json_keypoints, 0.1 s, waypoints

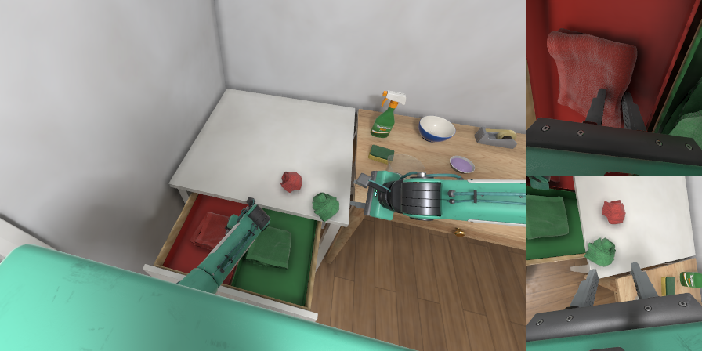R 565 -144 998, 50 38 -78, 84 -1 54, 50. L 501 238 664, 1 50 -87, -1 -87 -50, 26. Base. Head 14 52. Camera 128 17 1575, 59 15 -79, 24 -97 0
{"right": {"points": [504.8, -189.5, 1091.9, 535.4, -144.2, 979.5, 594.4, -144.7, 1017.1]}, "left": {"points": [499.4, 177.5, 767.8, 500.3, 217.9, 652.5, 500.9, 257.3, 675.4]}, "base": [0.0, 0.0, 0.000], "head": [0.244, 0.908]}

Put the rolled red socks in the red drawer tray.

{"right": {"points": [504.0, -189.4, 1091.4, 535.5, -143.8, 979.4, 594.2, -144.4, 1017.5]}, "left": {"points": [499.9, 168.1, 777.0, 500.6, 207.5, 661.4, 501.2, 247.1, 683.8]}, "head": [0.250, 0.907]}
